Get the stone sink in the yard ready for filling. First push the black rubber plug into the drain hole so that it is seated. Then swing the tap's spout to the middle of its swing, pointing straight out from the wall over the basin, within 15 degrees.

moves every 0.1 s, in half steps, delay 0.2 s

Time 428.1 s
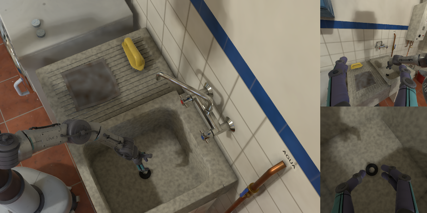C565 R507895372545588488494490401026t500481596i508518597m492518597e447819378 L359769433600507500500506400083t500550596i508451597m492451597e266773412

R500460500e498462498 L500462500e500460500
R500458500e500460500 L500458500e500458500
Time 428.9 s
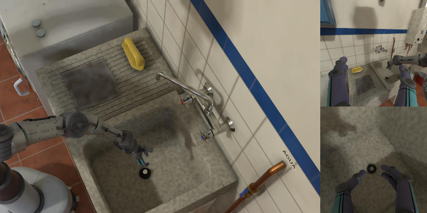C565 R507879373545588488494490401026t500481596i508518597m492518597e446804376 L360753433600507500500506400083t500550596i508451597m492451597e266757412

L500498500
hold
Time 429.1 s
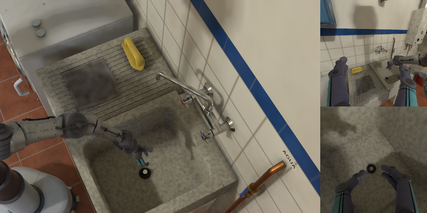C565 R507878372545589488494490401026t500481596i508518597m492518597e446803376 L359752433600507500500506400083t500550596i508451597m492451597e266756412

hold
hold
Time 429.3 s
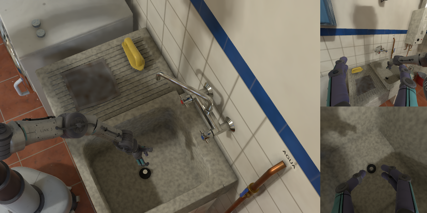C565 R507878372545588488494490401026t500481596i508518597m492518597e446803376 L359753433600507500500506400083t500550596i508451597m492451597e266756412

R501470510506504497500t500498500i500503500m500503500
R502440522513506495500t500494500i500506500m500506500
R501420530517508494500t500491500i500509500m500509500
